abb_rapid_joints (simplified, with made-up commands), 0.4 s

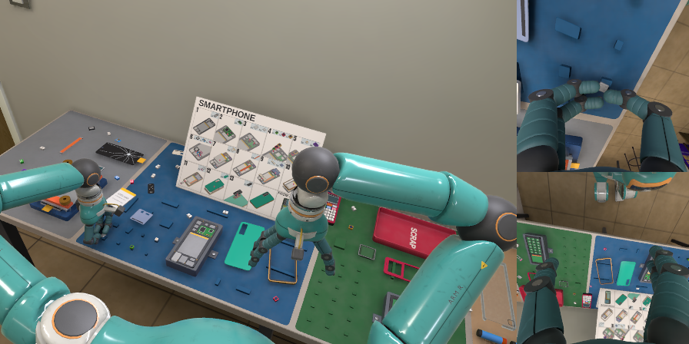R joints 149 68 -67 125 137 -98 6, 287 -103 279, 0 0 -100, 0 100 0, 126, tips 0 -75 146, 12 74 147, -12 74 147. L joints 110 97 -95 105 99 -73 30, 472 415 3, -1 1 -100, -100 -1 1, 1, tips 0 10 128, 12 -12 130, -12 -6 129. Torso joints 377. Base. Camera -171 -46 881, 76 5 -65, 14 -99 9
T_ROB_R: MoveAbsJ [149.1,68.3,-67.3,124.8,136.7,-97.6,6.1], v10, fine, tool0;
T_ROB_R: g_MoveTo 126.1;
T_ROB_R: Set_thumb [0.0,-74.9,145.6];
T_ROB_R: Set_index [11.5,73.6,146.7];
T_ROB_R: Set_middle [-11.5,73.6,146.7];
T_ROB_L: MoveAbsJ [110.0,97.3,-94.9,104.7,99.5,-72.9,30.0], v10, fine, tool0;
T_ROB_L: g_MoveTo 1.5;
T_ROB_L: Set_thumb [0.0,9.6,128.4];
T_ROB_L: Set_index [11.5,-11.9,130.4];
T_ROB_L: Set_middle [-11.5,-6.0,129.0];
Set_torso [377.1];
Set_base [0.0,0.0,0.0];

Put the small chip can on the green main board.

T_ROB_L: MoveAbsJ [111.0,97.9,-93.7,104.5,100.2,-75.1,29.6], v40, fine, tool0;
T_ROB_L: g_MoveTo 0.3;
T_ROB_L: Set_thumb [0.0,8.2,127.5];
T_ROB_L: Set_index [11.5,-9.5,129.6];
T_ROB_L: Set_middle [-11.5,-6.2,128.9];
Set_base [-0.2,0.2,0.0];
